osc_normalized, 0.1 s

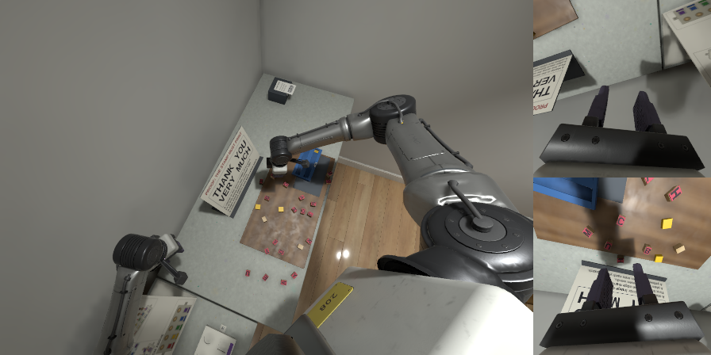R 428 -285 200, 0 0 -100, -79 61 0, 34. L 400 190 298, 0 0 -100, 0 100 0, 40. Base. Head -40 69. Camera 203 -36 966, 28 -23 -93, -64 -77 0

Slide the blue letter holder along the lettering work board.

[-0.007, -0.152, -0.075, 0.001, 0.000, 0.203, 0.27, 0.000, 0.000, 0.000, 0.000, 0.000, 0.000, 0.14, 0.000, 0.000, 0.000, 0.000, 0.000]
